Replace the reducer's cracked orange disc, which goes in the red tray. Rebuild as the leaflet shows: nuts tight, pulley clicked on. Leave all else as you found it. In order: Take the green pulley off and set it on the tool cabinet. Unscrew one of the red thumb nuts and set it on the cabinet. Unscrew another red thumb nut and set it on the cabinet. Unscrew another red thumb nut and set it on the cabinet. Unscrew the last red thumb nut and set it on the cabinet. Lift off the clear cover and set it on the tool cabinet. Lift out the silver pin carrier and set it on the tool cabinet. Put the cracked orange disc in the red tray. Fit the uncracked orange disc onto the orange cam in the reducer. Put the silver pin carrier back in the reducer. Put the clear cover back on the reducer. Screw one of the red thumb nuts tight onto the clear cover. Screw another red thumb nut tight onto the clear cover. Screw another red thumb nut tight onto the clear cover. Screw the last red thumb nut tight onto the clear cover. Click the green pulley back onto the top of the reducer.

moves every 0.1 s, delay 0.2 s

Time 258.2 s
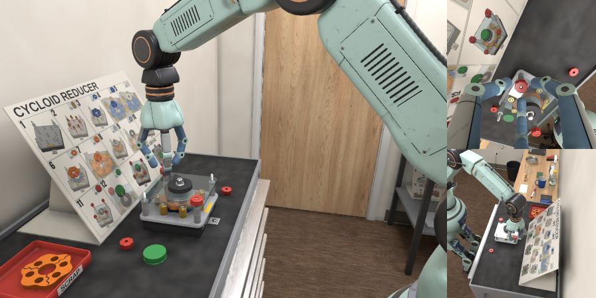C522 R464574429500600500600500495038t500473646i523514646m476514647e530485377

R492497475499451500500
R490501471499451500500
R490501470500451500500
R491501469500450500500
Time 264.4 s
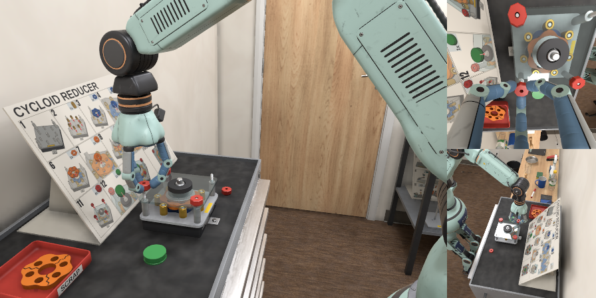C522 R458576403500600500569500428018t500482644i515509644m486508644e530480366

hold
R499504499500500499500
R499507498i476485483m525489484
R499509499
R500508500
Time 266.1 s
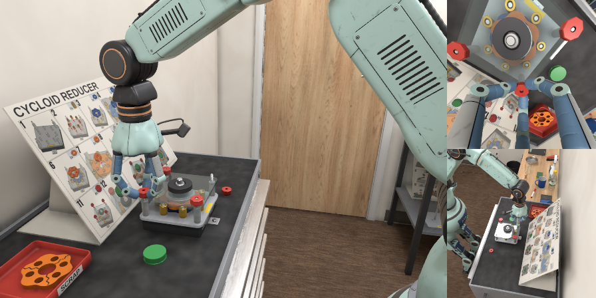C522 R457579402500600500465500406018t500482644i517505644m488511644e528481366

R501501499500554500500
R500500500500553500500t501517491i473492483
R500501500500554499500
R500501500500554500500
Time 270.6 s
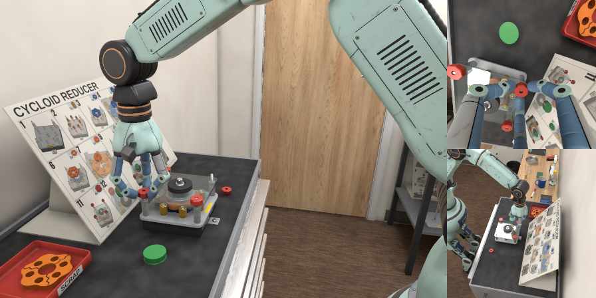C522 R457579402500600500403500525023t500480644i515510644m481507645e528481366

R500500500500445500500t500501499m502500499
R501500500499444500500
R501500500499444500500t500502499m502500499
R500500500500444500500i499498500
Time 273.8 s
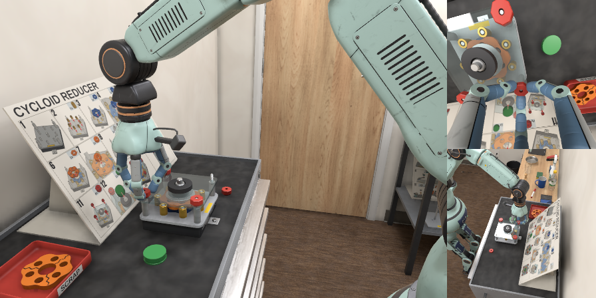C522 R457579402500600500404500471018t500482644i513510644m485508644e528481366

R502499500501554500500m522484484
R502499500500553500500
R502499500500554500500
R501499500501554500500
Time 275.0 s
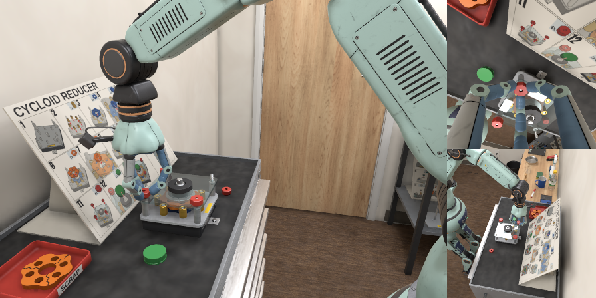C522 R458579403500600500544500590018t500482644i513510644m485507644e528481366

R500499499500554501500
R500499499501554500500
R500499499501554499500
R500499500500550500500
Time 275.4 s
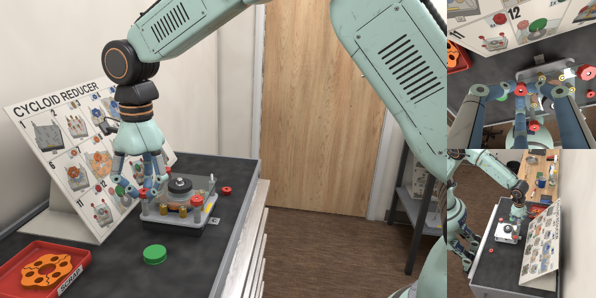C522 R458579402500600500598500521018t500482644i513510644m485506644e528481366

R500499500500532500500
hold
hold
hold
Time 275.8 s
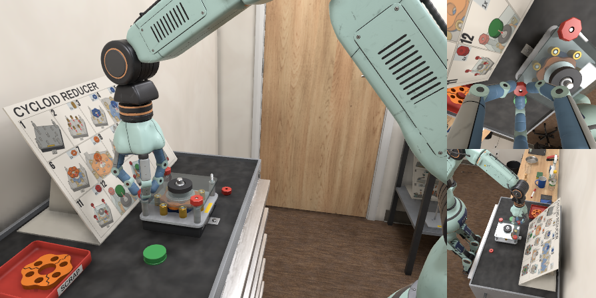C522 R458579402500600500598500483018t500482644i512510644m484506644e528481366

R499499500500499500500t500510495i489492493m512491493
R499499500500496500500t500500499i499500500m501500500
R499499500500487500500t500498500i502501500m498501500
R500500500500476500500t500498500
R500500500500462500500
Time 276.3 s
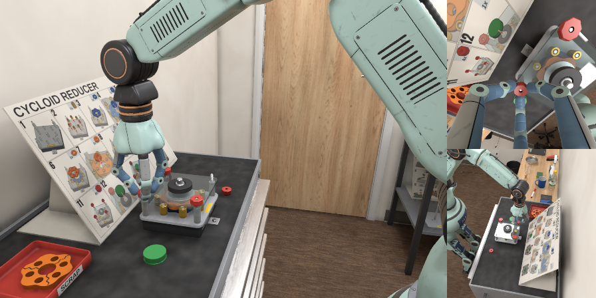C522 R458579402500600500600500492022t500480644i514512645m482507645e528481366

R500500500500451500500
R500500500499446500500
R500500500499444500500t500501500
R500500500500445500500
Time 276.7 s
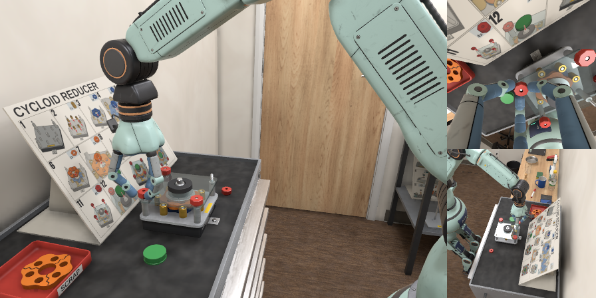C522 R458579402500600500588500547024t500479644i515512644m481507644e528481366

R500500500500444500500
R500500500499445500500t500501500
R500500500499445500500
R500500500500445500500
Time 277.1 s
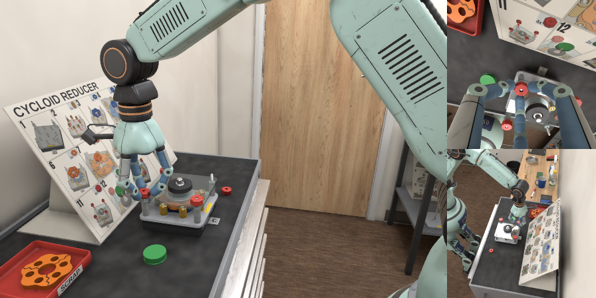C522 R458579402500600500514500599024t500480644i515513644m482507644e528481366

R500500500500444500500i499498500
R500500500500444499500
R500500500500444499500
R500500500499444500500
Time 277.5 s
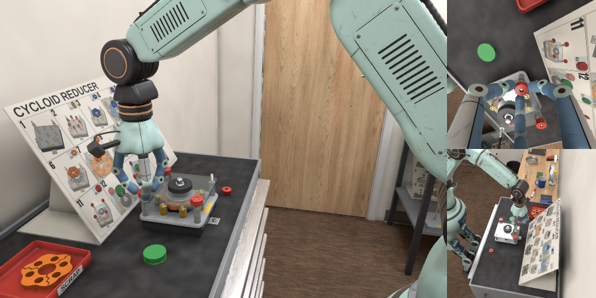C522 R458579403500600500445500584024t500480645i515513644m482507644e528481366

R501500500499444500500i499498499
R501500500500444500500i499498499
R500500500500445500500
R500500500500445500500
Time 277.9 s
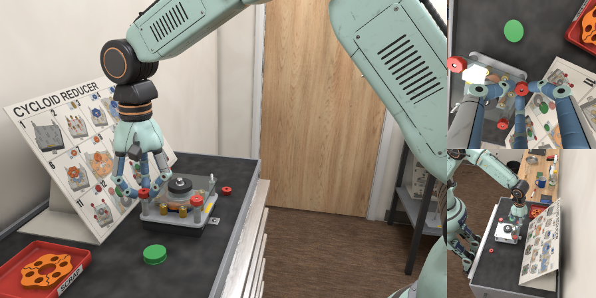C522 R457579403500600500400500505024t500480645i515514645m482507644e528481366

R501500500500444500500i499497499
R501500500499444499500
R500500500499444499500i498497499
R500500500500445500500
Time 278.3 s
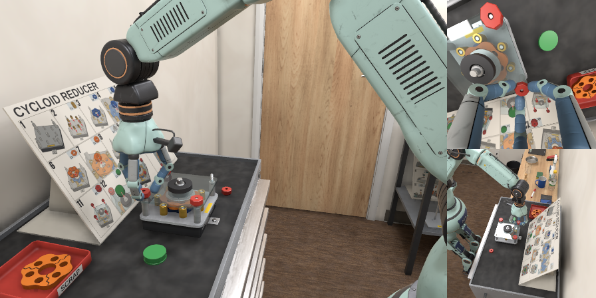C522 R458579402500600500429500429024t500480645i515512644m481507644e528481366

R500500500500444500500m502500500
R500500500500445500500i498498499
R500500501500444500500
R500500501500444500500
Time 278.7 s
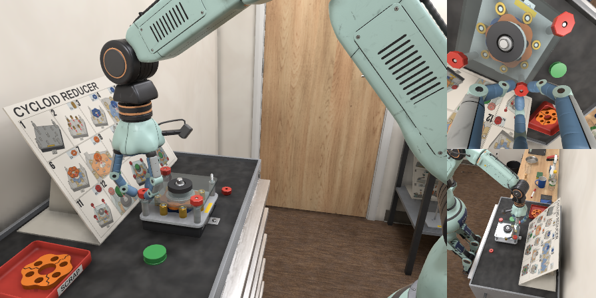C522 R458579402500600500504500400023t500480645i514512644m481507645e528481366

R500500500499448500500m502500499
R500500500499468500500
R500500501500488500500i499498499m503501499
hold
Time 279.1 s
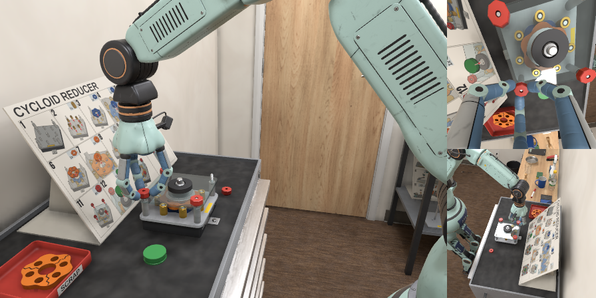C522 R458579402500600500567500426023t500480645i514512644m482507645e528481366

Rm503500499
Rt500501502i506499502m499504502
Ri506500503m498504502
R500500500m497503502
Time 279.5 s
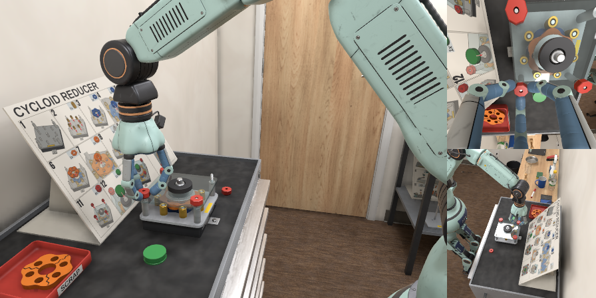C522 R458579402500600500569500427023t500480645i515512644m482509645e528481366

Rt500503499i497498499m504498499
Rt500513494i483490491m518490491
Rt500522488i473484482m528484482
Rt500523486i473484481m528484480
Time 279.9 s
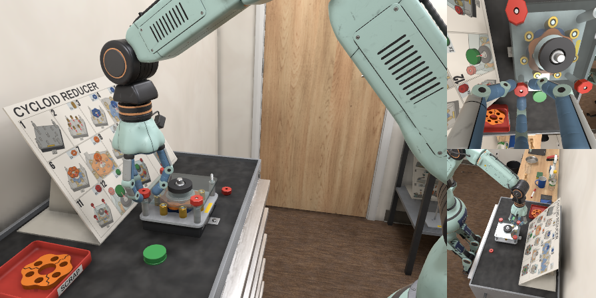C522 R458579402500600500569500427020t500483646i515509645m484509645e528481366

Ri474485482m527484481
R500499500500504500500t500522487
R500499500500522500500
R500499500500542500500i474487483m526483481
R500498500500552500500
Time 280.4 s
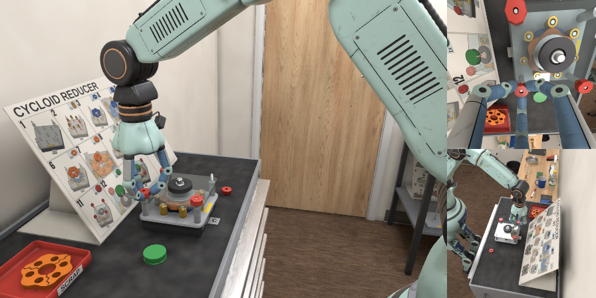C522 R458579403500600500558500418018t500484645i515508644m485510645e528481366

R500498500501555500500
R500499500501554500500
R500499500501553500500
R500499500500554500500
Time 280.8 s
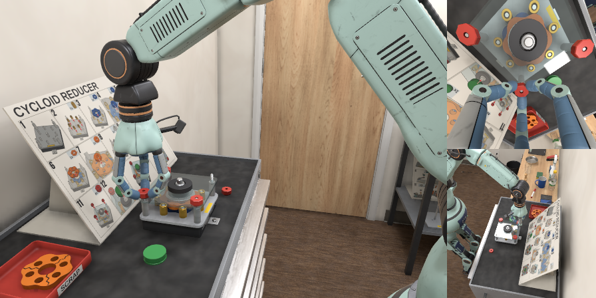C522 R458579402500600500493500400018t500484645i515508644m485510645e528481366

R500499500500554500500
R500499501501554500500
R500499501501553500500
R500499501500553500500
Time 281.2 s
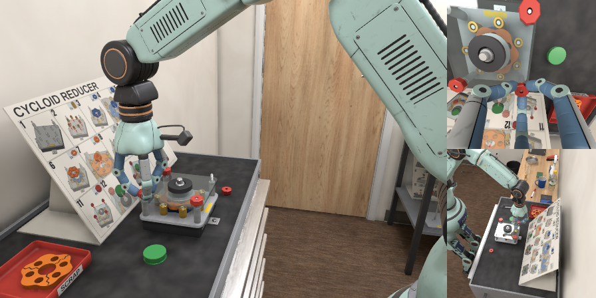C522 R458579402500600500417500445018t500484645i515508644m485510645e528481366

R500499501500553500500
R500499501501554500500t500521488i474486482m525482481
R500499501501555500500
R501499501500554500500
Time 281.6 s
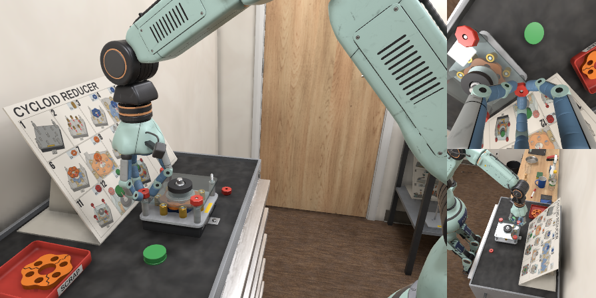C522 R457580402500600500402500521018t500484645i515508644m485510645e528481366

R501499502500554500500
R501499502500554500500
R501499501501554500500
R501499501501554500500i473488482m525482481
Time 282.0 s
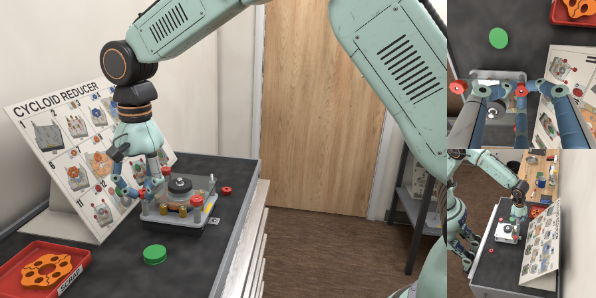C522 R457580402500600500448500585018t500483645i515508644m485509645e528481366

R502499501500553500500
R502499501500554500500
R502499501500553500500
R502499500500553500500
